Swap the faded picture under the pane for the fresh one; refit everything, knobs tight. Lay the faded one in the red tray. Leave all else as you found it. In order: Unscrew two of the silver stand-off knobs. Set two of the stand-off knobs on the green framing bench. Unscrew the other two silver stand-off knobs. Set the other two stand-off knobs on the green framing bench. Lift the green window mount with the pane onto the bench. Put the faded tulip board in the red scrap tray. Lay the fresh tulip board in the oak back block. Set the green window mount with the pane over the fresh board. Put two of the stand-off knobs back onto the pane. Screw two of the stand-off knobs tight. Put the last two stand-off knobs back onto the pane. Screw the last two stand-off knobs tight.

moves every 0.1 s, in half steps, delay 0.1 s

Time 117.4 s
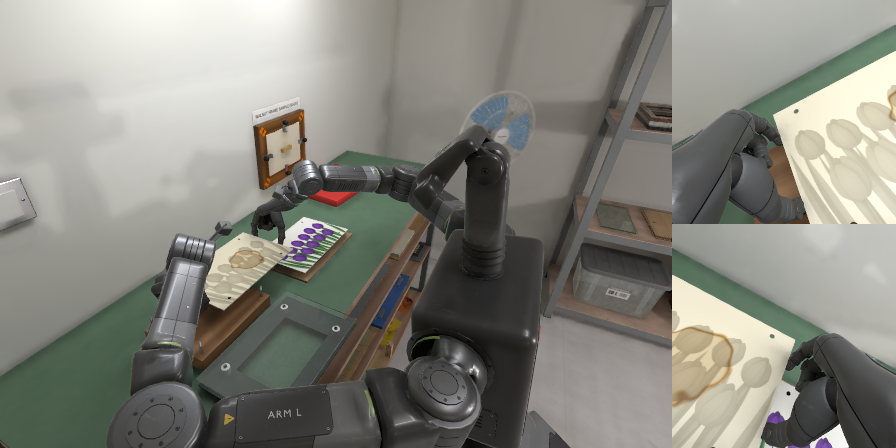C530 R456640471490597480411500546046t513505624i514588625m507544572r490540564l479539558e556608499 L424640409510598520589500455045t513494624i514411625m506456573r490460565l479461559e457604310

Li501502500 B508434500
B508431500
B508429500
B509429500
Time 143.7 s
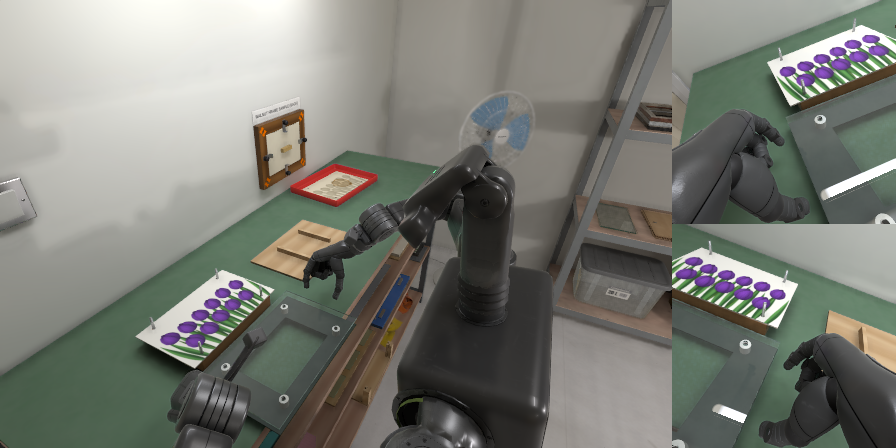C530 R494650426482593468412500548046t515506624i515588625m507544574r490540566l478539559e587615478 L453650349518593533588500453046t515495625i515412626m506456574r490460566l478461560e467612242

R498544488 L502542508500502500500e496506505
R497538486 L506540511
R493528483 L507528512
R494516485 L508516514
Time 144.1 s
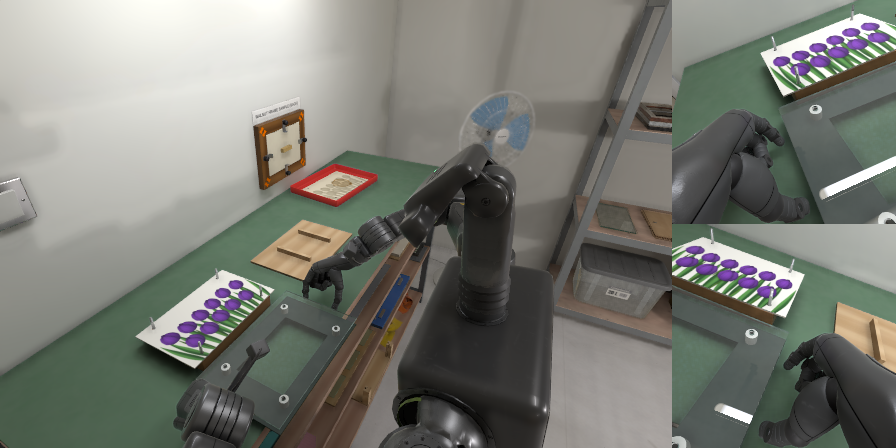C530 R494658424482593467412500548046t515506624i515588625m507544574r490540566l478539559e586618478 L454657350518593533588500452046t515495625i515412626m506456574r490460566l478461560e466614243

R492506486 L508504514
R494498489 L506500511
L506498506
R499498494 L505498504m500500499l501500499
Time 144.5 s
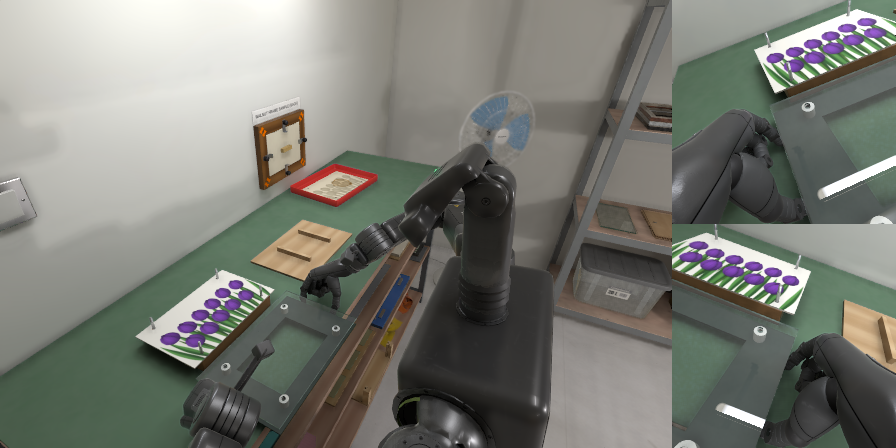C530 R492660421482593467412500548046t514506624i515588625m507544574r490540566l478539559e582619478 L455660353518593533588500452046t514495625i515412626m506456574r490460566l478461560e464615246

Rt503499500 Lr500500499
Lm500500499
Rt504499500i502499500 Lm500500499l500500499
hold
Rt505500500
R500494496i503500500 L504494503
R500488496 L504488503
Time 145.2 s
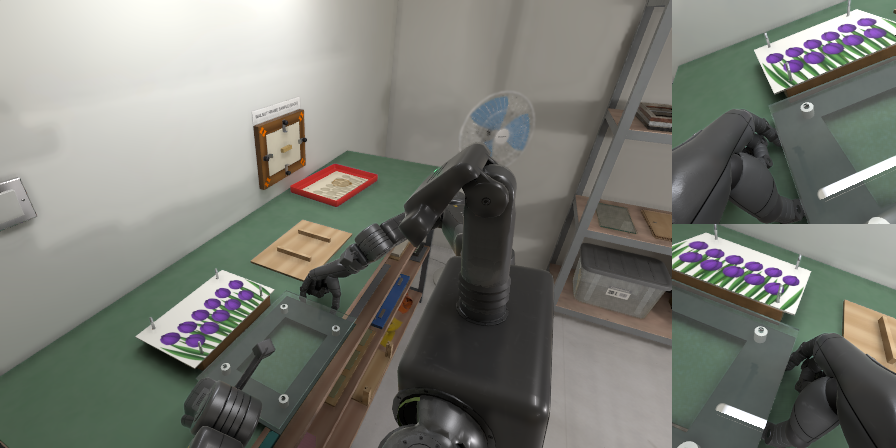C530 R492660421482593467412500548046t513505624i514588625m507544574r490540566l478539559e582620478 L455660353518593532588500452046t512495624i514412625m506456573r490460565l479461558e463615246

R500476496t506500501 L504478503
R502468495 L504468503
R502462495 L505462502
R502460495i502500501 L506460503
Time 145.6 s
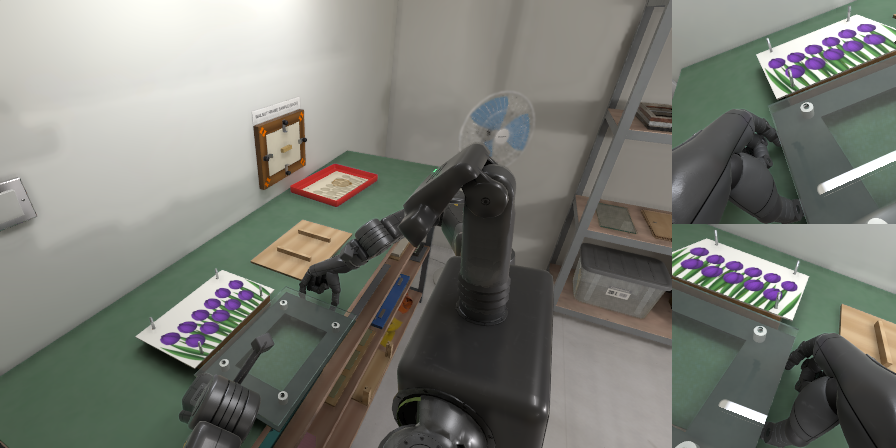C530 R492656421482593467412500548046t514505625i515588625m507544574r490540566l478539559e582618478 L455656353518593532588500453046t511495624i514412625m506456573r490460565l479461558e463614246

R500464496 L506466503
R500472496t505500500 L505472504
R500482496t503499500i500498500 L504482503
Rt502499500m500500499r500500499l501500499
